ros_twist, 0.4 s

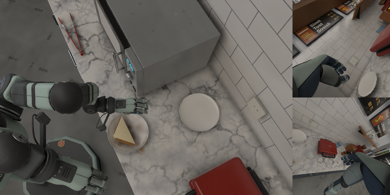R 448 46 551, 0 0 -100, 100 0 0, 81, tips 13 -10 103, 18 89 104, 3 90 105, -11 90 102. L 491 337 212, 67 26 -69, -67 -20 -72, 12, tips 13 -27 104, 18 -51 105, 3 -52 105, -10 -53 102. Camera 600 42 1181, -11 34 -93, 95 32 1

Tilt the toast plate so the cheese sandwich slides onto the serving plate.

right_twist: {linear: {x: 0.000, y: 0.000, z: 0.000}, angular: {x: 0.00, y: 0.00, z: 0.00}}
right_gripper: {position: 0.081}
right_thumb: {thumb_x: 0.000, thumb_y: 0.000, thumb_z: 0.000}
right_index: {index_x: 0.000, index_y: 0.000, index_z: 0.000}
right_middle: {middle_x: 0.000, middle_y: 0.000, middle_z: 0.000}
right_ring: {ring_x: 0.000, ring_y: 0.000, ring_z: 0.000}
left_twist: {linear: {x: -0.116, y: -0.086, z: -0.164}, angular: {x: 0.06, y: -0.07, z: -0.03}}
left_gripper: {position: 0.013}
left_thumb: {thumb_x: 0.000, thumb_y: 0.000, thumb_z: 0.000}
left_index: {index_x: 0.000, index_y: 0.000, index_z: 0.000}
left_middle: {middle_x: 0.000, middle_y: 0.000, middle_z: 0.000}
left_ring: {ring_x: 0.000, ring_y: 0.000, ring_z: 0.000}
